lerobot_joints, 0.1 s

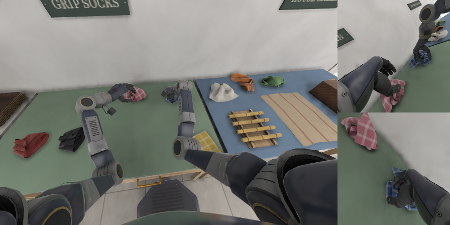R joints -28 48 39 62 -12 -64 -26, 668 -90 835, 6 1 -100, 95 29 6, 36, tips 14 21 125, 21 72 126, 4 73 125, -12 73 122, -28 75 109. L joints 5 29 11 88 52 -72 -53, 609 149 950, 43 -37 -82, -62 54 -57, 37, tips 15 -21 124, 21 -73 125, 4 -73 125, -12 -73 121, -28 -76 110. Torso joints 555. Base. Camera 109 -8 1409, 61 -7 -79, -12 -99 0
{"right_j1.pos": -28.0, "right_j2.pos": 47.7, "right_j3.pos": 38.8, "right_j4.pos": 61.8, "right_j5.pos": -11.7, "right_j6.pos": -63.7, "right_j7.pos": -25.8, "right_grip.pos": 37, "right_thumb_x.pos": 14.4, "right_thumb_y.pos": 21.4, "right_thumb_z.pos": 124.9, "right_index_x.pos": 21.2, "right_index_y.pos": 72.1, "right_index_z.pos": 125.6, "right_middle_x.pos": 3.8, "right_middle_y.pos": 72.6, "right_middle_z.pos": 125.3, "right_ring_x.pos": -12.2, "right_ring_y.pos": 73.3, "right_ring_z.pos": 121.5, "right_little_x.pos": -27.8, "right_little_y.pos": 75.1, "right_little_z.pos": 109.4, "left_j1.pos": 5.2, "left_j2.pos": 29.3, "left_j3.pos": 11.0, "left_j4.pos": 87.9, "left_j5.pos": 52.3, "left_j6.pos": -72.1, "left_j7.pos": -53.2, "left_grip.pos": 39, "left_thumb_x.pos": 14.9, "left_thumb_y.pos": -20.7, "left_thumb_z.pos": 124.2, "left_index_x.pos": 20.8, "left_index_y.pos": -73.3, "left_index_z.pos": 125.1, "left_middle_x.pos": 4.0, "left_middle_y.pos": -73.0, "left_middle_z.pos": 125.4, "left_ring_x.pos": -12.4, "left_ring_y.pos": -73.1, "left_ring_z.pos": 121.3, "left_little_x.pos": -27.5, "left_little_y.pos": -75.8, "left_little_z.pos": 109.6, "t1.pos": 554.9, "forward.pos": 0.0, "left.pos": 0.0, "turn_left.pos": 0.0}

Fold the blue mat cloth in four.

{"right_j1.pos": -26.2, "right_j2.pos": 47.8, "right_j3.pos": 38.7, "right_j4.pos": 60.4, "right_j5.pos": -7.4, "right_j6.pos": -64.4, "right_j7.pos": -31.8, "right_grip.pos": 38, "right_thumb_x.pos": 14.6, "right_thumb_y.pos": 21.2, "right_thumb_z.pos": 124.9, "right_index_x.pos": 21.2, "right_index_y.pos": 72.2, "right_index_z.pos": 125.6, "right_middle_x.pos": 3.8, "right_middle_y.pos": 72.2, "right_middle_z.pos": 125.9, "right_ring_x.pos": -12.2, "right_ring_y.pos": 73.3, "right_ring_z.pos": 121.5, "right_little_x.pos": -27.8, "right_little_y.pos": 75.3, "right_little_z.pos": 109.4, "left_j1.pos": 5.3, "left_j2.pos": 29.3, "left_j3.pos": 11.0, "left_j4.pos": 88.0, "left_j5.pos": 52.3, "left_j6.pos": -72.1, "left_j7.pos": -53.2, "left_grip.pos": 39, "left_thumb_x.pos": 15.0, "left_thumb_y.pos": -20.6, "left_thumb_z.pos": 124.2, "left_index_x.pos": 20.7, "left_index_y.pos": -73.3, "left_index_z.pos": 125.1, "left_middle_x.pos": 4.1, "left_middle_y.pos": -73.0, "left_middle_z.pos": 125.3, "left_ring_x.pos": -12.3, "left_ring_y.pos": -72.7, "left_ring_z.pos": 121.2, "left_little_x.pos": -27.5, "left_little_y.pos": -75.9, "left_little_z.pos": 109.6, "t1.pos": 554.8, "forward.pos": 0.0, "left.pos": 0.0, "turn_left.pos": 0.0}
